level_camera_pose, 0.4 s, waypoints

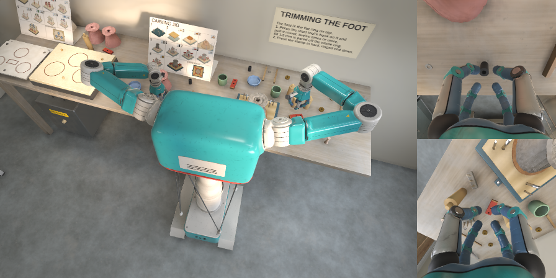R 439 1067 846, 0 100 1, 29 -1 96, 27, tips 0 -20 123, 21 0 123, 0 20 123, -20 0 123. L -280 1197 991, -1 100 0, 89 1 46, 34, tips 0 24 123, 24 0 123, 0 -24 123, -24 0 123. Base. Camera 1256, 0 86 52, 100 0 0
R610767461500600501529499596027t500500500i500500500m500500500r500500500 L430799498499600500589501546034t500500500i500500500m500500500r500500500 B500500500

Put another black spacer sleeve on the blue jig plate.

Ri499500500 L429808498499600500589501546035t500501501
